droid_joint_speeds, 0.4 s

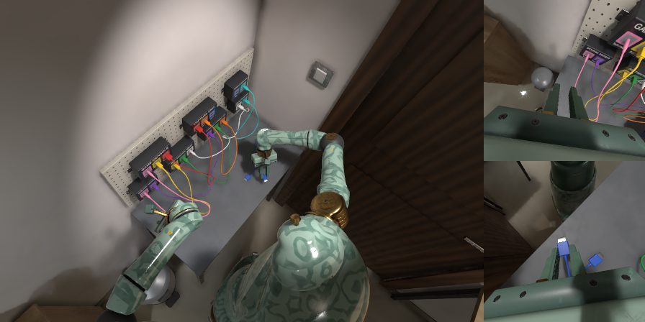R joints 58 70 -80 89 133 -99 -100, 332 -401 871, -39 30 -87, 60 80 1, 20. L joints 114 25 -96 114 112 -109 133, 477 82 1151, 49 9 -87, 17 -99 0, 19. Torso joints 377. Base. Camera 198 195 2103, 19 -42 -89, -81 -58 11

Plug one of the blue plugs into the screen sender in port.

[0.24, 0.42, 0.19, 0.19, 0.40, 0.13, 0.93, 1.00, 0.00, 0.00, 0.00, 0.00, 0.00, 0.00, 0.00, 0.83, 0.000, 0.000, 0.000, 0.000]
